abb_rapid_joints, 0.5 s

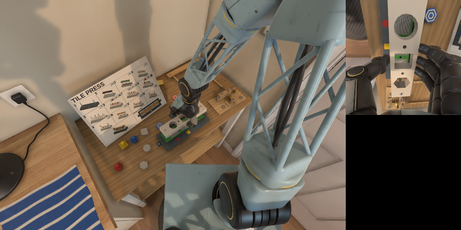R joints -7 18 16 144 -16 14 -2, 439 158 915, 9 6 -99, 78 62 10, 53, tips 0 -39 176, 30 37 178, 0 37 178, -30 37 178. Torso joints 510. Base. Head 1 59. Camera 8 205 1646, 52 1 -85, 2 -100 0
MoveAbsJ [-7.3,18.3,15.7,143.5,-15.6,13.5,-1.7], vmax, fine, tool0;
g_MoveTo 52.6;
Set_thumb [0.0,-39.2,175.7];
Set_index [30.3,37.0,178.1];
Set_middle [0.0,36.7,177.8];
Set_ring [-30.3,36.5,177.9];
Set_torso [509.8];
Set_base [0.0,0.0,0.0];
Set_head [1.3,58.7];

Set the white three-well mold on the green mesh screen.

MoveAbsJ [-7.7,18.5,15.2,143.7,-16.0,13.0,-1.4], vmax, fine, tool0;
g_MoveTo 37.7;
Set_thumb [0.0,-18.1,170.6];
Set_index [30.3,25.7,176.1];
Set_middle [0.0,25.4,175.8];
Set_ring [-30.3,25.1,175.8];
